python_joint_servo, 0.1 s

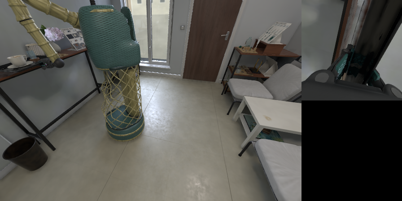R joints 124 -12 13 134 67 95 98, 601 -265 1055, 65 -76 -6, 4 -4 100, 7. Torso joints 746. Base. Camera 389 1241 1409, -46 -66 -60, -81 58 -3
arm.servo_j([2.162, -0.205, 0.223, 2.336, 1.165, 1.652, 1.709])
arm.gripper.move(0.007)
torso.move(0.746)
base.move(0.000, 0.000, 0.000)

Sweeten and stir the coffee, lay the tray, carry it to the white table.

arm.servo_j([2.139, -0.236, 0.271, 2.348, 1.148, 1.759, 1.744])
arm.gripper.move(0.000)
torso.move(0.748)
